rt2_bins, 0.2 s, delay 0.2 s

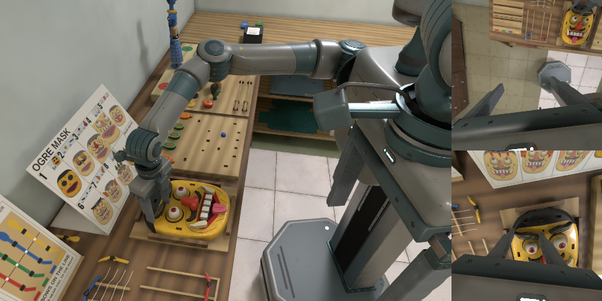R 693 45 44, 0 0 -100, -54 -84 0, 66. L 377 436 468, 0 0 -100, 0 -100 0, 128. Base. Camera 564 604 795, -9 -73 -68, -99 11 2

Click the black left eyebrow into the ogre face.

0 128 128 125 128 128 128 142 128 128 128 128 128 128 0 128 128 128
